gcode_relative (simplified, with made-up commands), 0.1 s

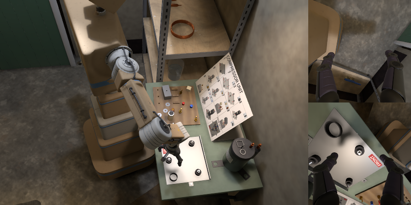R 158 -520 859, 0 1 -100, -51 86 1, 109, tips 0 -64 147, 0 61 147. L -72 402 619, -13 10 -99, -33 93 14, 126, tips 0 75 146, 0 -74 147. Base. Camera -159 -961 2181, 23 49 -84, 93 -37 4

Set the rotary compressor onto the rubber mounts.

T1 G91 G1 X-0.8 Y0.3 Z8.3 A0.0 B0.0 C0.0 S126.1
